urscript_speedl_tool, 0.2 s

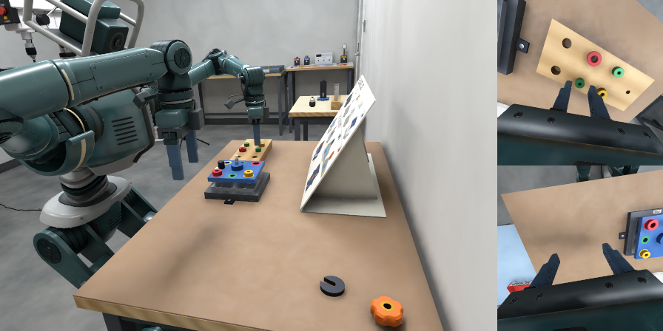R -145 230 608, -1 100 0, 16 0 99, 81. L 6 322 1041, 0 100 0, 0 0 100, 31. Base. Camera 395, -3 37 93, 100 7 0

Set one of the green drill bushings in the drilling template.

speedl(in_tool([0.000, 0.000, 0.000, 0.00, 0.00, 0.00]), a=5) # right
rq_move(67) # right
speedl(in_tool([-0.004, 0.001, 0.049, 0.00, 0.00, 0.00]), a=5) # left
rq_move(182) # left
set_base([0.000, 0.000, 0.00])
